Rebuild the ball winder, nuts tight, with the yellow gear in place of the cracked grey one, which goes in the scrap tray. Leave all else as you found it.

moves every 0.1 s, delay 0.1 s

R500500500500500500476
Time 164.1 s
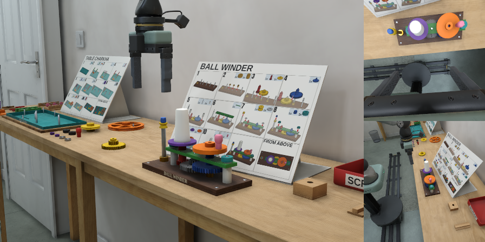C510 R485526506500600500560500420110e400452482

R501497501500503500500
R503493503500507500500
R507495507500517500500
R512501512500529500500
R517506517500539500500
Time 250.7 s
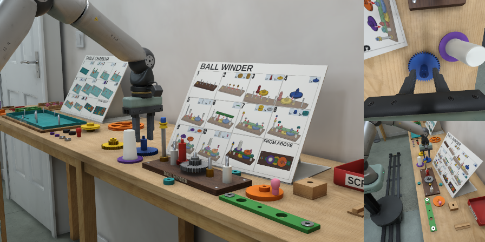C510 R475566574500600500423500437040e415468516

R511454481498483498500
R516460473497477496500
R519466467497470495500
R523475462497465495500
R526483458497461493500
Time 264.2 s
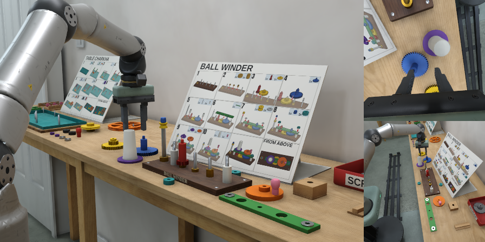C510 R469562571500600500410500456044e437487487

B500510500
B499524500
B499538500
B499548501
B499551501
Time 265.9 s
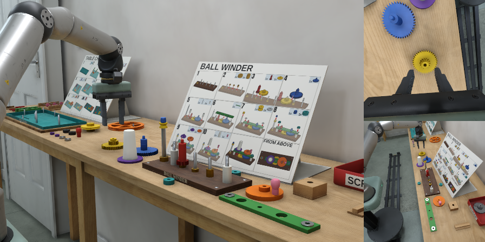C510 R449562595500600500410500456044e417488512

R500518500
R501514500
R501508500
hold
hold
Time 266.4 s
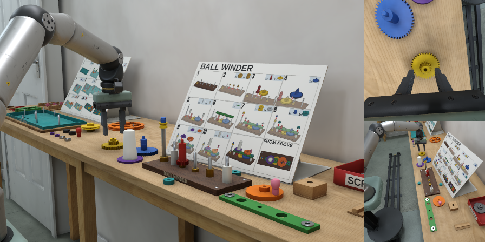C510 R450570595500600500410500456044e418489513

hold
R499505500500496500500
R498511499500492500500
R498516499500494500500
R499517500500497500500
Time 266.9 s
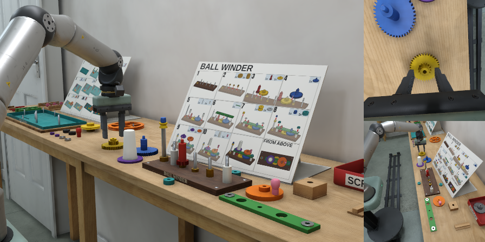C510 R449574595500600500414500449044e418490514

R500511501
R500504500
hold
R500500500
R500500500500500500460
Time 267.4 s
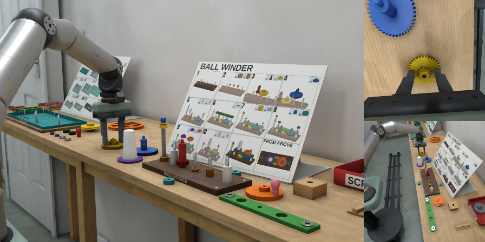C510 R449577595500600500415500448044e418491515

R500500500500500500460
R500500500500500500470
hold
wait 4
R501488499
R502475497
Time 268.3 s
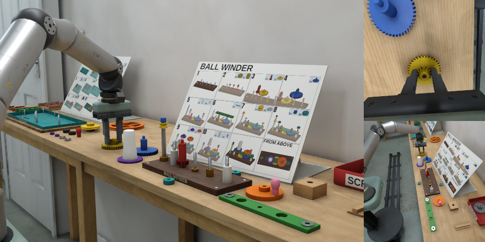C510 R449576595500600500415500448030e418490514

R506463492
R512458486500499500500
R518458477
R523463470500499500500
R526470466
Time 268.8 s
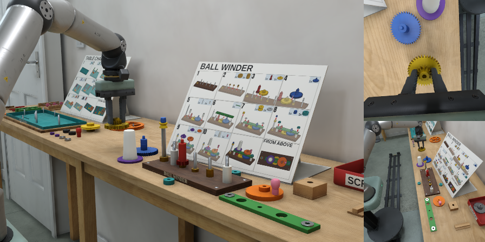C510 R455556587500600501415501447030e420478504

R529475463499499500500
R530480461499498500500
R531484460
R531487460500499500500
R532489459
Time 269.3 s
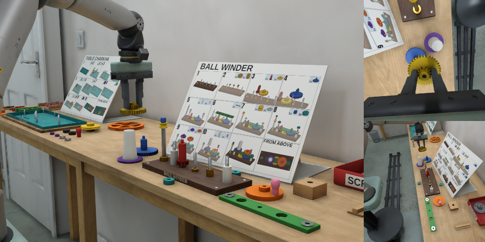C510 R471544566500600501417501445030e424467489

R532491459499499500500
R532493458499498500500
R532495458
R533496458500499500500
R533499459500499500500
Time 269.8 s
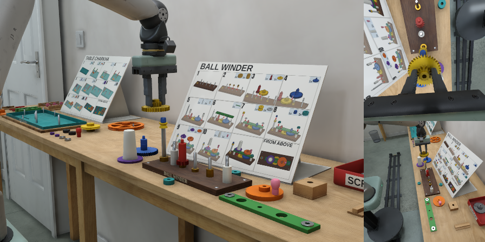C510 R489540542500600500418501443030e428461478

R532502458500498500500
R531507459
R530513461500499500500
R526522467
R520528475499499500500
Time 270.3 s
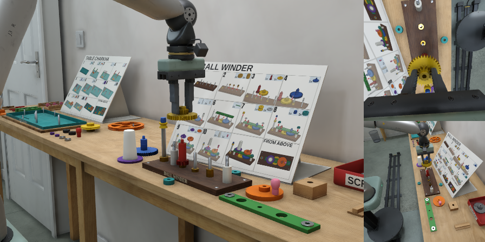C510 R506544520500600501420501441030e434461472

R512528486
R505523494
R501513498
hold
hold
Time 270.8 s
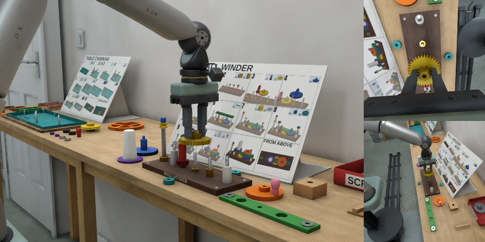C510 R511556514500600500420500440030e437463473

hold
R500507500
R500514499
R500515499
R500513500
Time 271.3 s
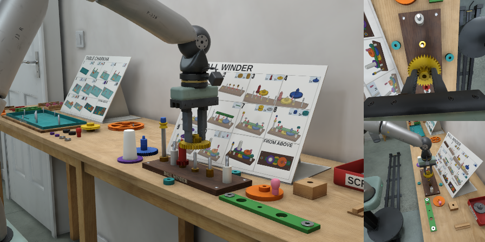C510 R511559514500600500420500440030e438463475

R500514501
R500515500
R500515500
R500515500
R500514500
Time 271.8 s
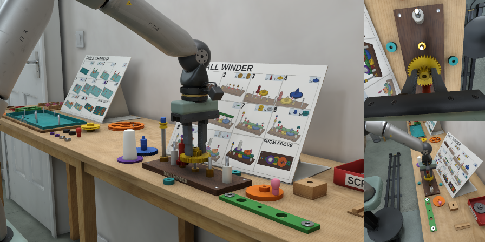C510 R511567514500600500420500440030e441466477

R499511500
hold
R500501500
R500500500
hold
R500500500500501500514
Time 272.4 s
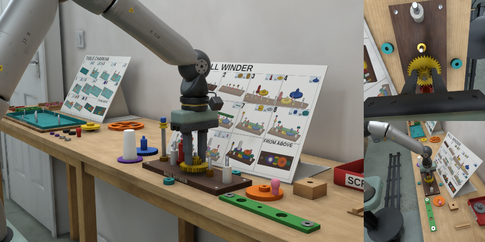C510 R511571514500600500420500440030e442466478

hold
hold
hold
R500498500
R500489500
R499477501
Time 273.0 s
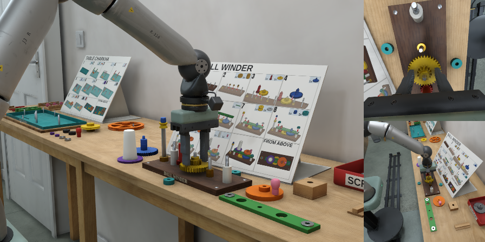C510 R511570514500600500419500441044e441466477

R498465504
R496456507500500500490
R492455514
R487459522
R482468531500499500500
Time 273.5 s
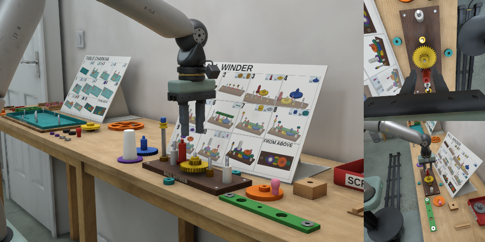C510 R508549519500600500420500441034e434461473

R478478536
R475490541
R474499543
R474506543
R474510543
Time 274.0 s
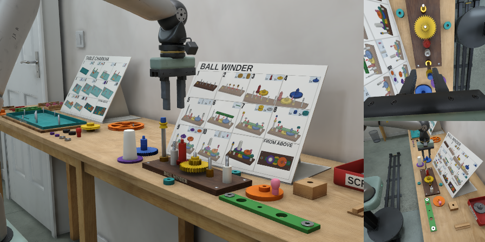C510 R494542543500600500420500440034e430464481

R474513543500499500500
R475515542
R476518541
R477521540
R479525536
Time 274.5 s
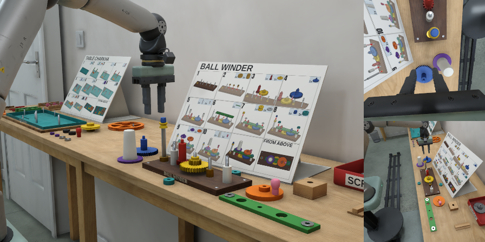C510 R481550564500600500420500439034e429472495

R482529530
R489527519
R494521509
R498511502
R500504500
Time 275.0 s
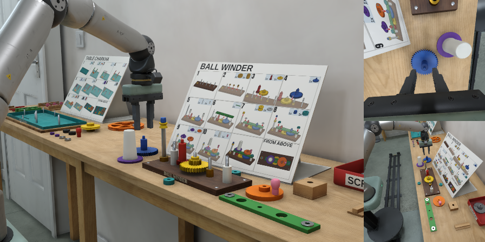C510 R474563575500600500420500439034e428479502

hold
hold
hold
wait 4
R500504500
R500510500
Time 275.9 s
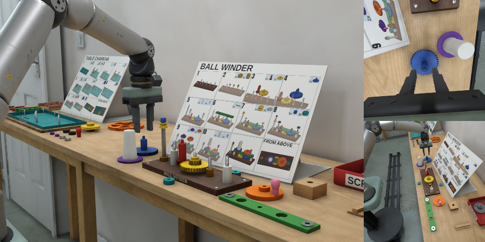C510 R475564575500600500420500439034e428479502

R500518500
R500523500
R500522500
R500517500
R500509500
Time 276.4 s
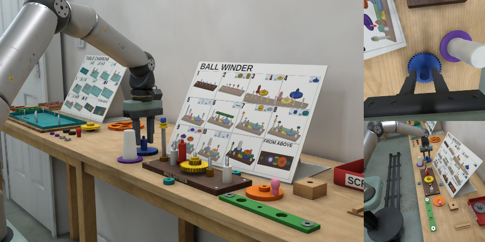C510 R475575575500600500420500439034e429482505

hold
hold
R500500500500500500466
hold
hold
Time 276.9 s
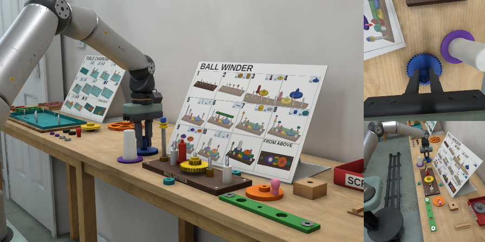C510 R475575575500600500420500439019e429482505

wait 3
R501489499
R502476499
R506464497
R512458495500499500500
R520457490
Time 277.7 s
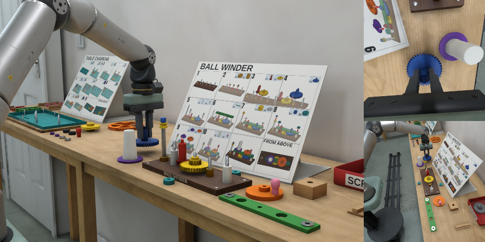C510 R477564574500600500421500439019e429478501

R527462486
R534471481500499500500
R538479476
R540487471500499500500
R538494468500499500500
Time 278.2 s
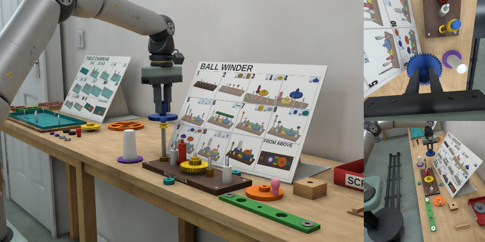C510 R494547564500600500422500438019e437475494

R535500465500499500500
R532504462500498500500
R529506458
R525508457500499500500
R520509455500499500500
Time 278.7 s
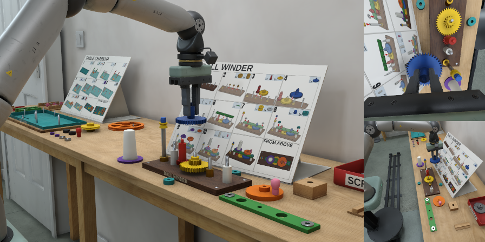C510 R512548542500600501423500436019e443472485

R516509453
R512509451499499500500
R509509451499498500500
R505509453
R502509456
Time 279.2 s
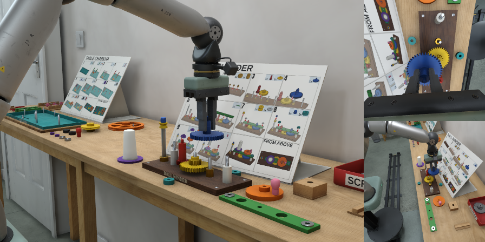C510 R519554513500600500425500434019e443465474

R501509467500499500500
R500507479
R500504490
R500501497
hold
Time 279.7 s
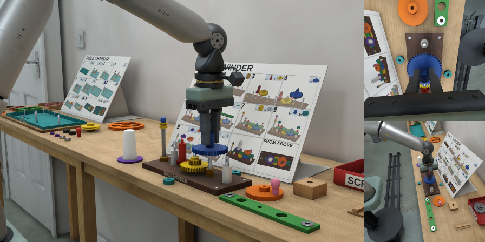C510 R519557503500600500426500433019e443463469

hold
R499505501
R499510501
R500512500
R500512500
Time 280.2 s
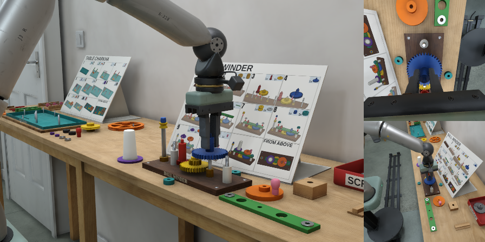C510 R519560503500600500426500433019e444464470

R500512500
R500511500
R500510500
R500509500
R500506500
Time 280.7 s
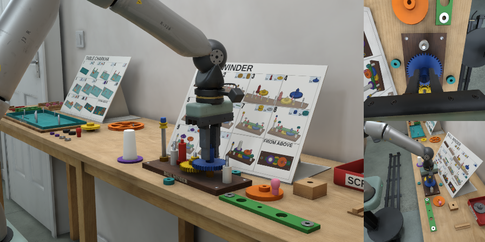C510 R519567503500600500426500433019e445465472

hold
hold
R500500500500500500515
hold
hold
hold
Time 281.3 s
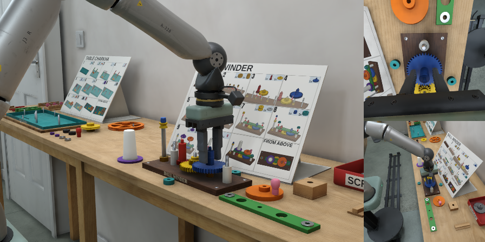C510 R519567503500600500426500433034e446466472

R500498500
R500489500
R501479498500501500513
R504472492
R507471485
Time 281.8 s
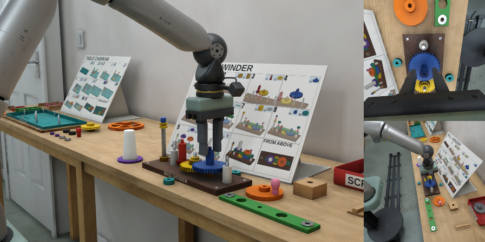C510 R520559502500600500425500434034e443463470

R512478475500501500500
R516488468
R519500462500502500500
R520509459500502500500
R521515458500502500500
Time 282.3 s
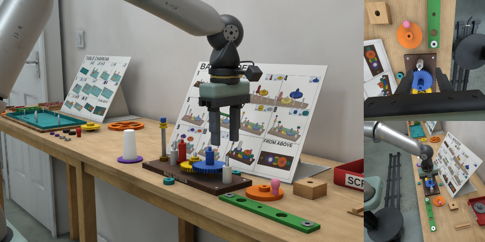C510 R528555483500600500424500435047e446463463

R520518458500502500500
R520521459500502500500
R519522460
R518524463500501500500
R516524467500502500500
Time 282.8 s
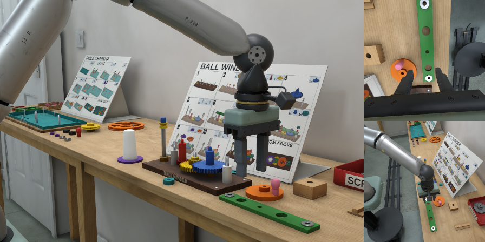C510 R539566461500600501422500438047e458468459

R512522477
R506518488
R502510496
hold
hold
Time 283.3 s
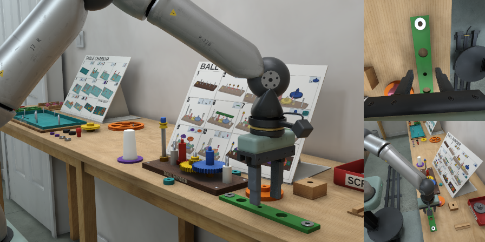C510 R542574454500600501421500439047e463471457

R500500500
R500501500
R500505500
R500509500
R500512500
R500513500
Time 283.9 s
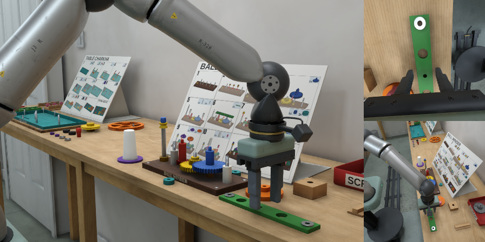C510 R542577454500600501421500439047e465473458

R500509500
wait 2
R500500500500500500460
R500500500500500500460
R500500500500500500460
hold
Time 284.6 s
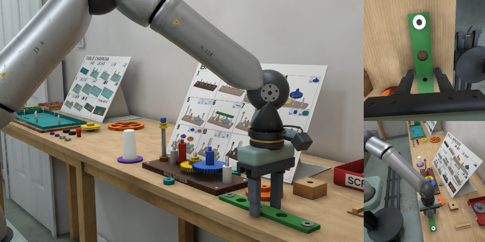C510 R542580454500600501421500439045e465473458

R500500500500500500460
R500500500500500500490
R500500500500500500490
R500500500500500500490
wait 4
R500492500
R499483501
R498475504
